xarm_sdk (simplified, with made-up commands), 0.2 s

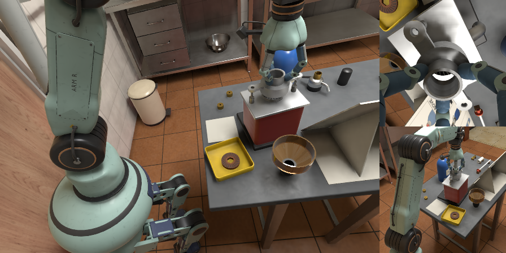R 488 -96 234, -1 1 -100, 97 25 -1, 37, tips 0 -27 146, 24 14 146, -22 13 146. Base. Camera 150 -438 583, 15 66 -73, 89 -41 -20
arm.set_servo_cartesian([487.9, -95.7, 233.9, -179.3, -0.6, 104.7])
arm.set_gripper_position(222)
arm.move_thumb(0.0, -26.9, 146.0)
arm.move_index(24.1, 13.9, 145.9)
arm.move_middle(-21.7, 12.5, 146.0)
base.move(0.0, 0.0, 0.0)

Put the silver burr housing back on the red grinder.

arm.set_servo_cartesian([486.9, -95.5, 230.9, -179.3, -0.5, 104.7])
arm.set_gripper_position(133)
arm.move_thumb(0.0, -7.2, 137.2)
arm.move_index(1.0, -0.9, 133.9)
arm.move_middle(0.9, -0.5, 134.1)
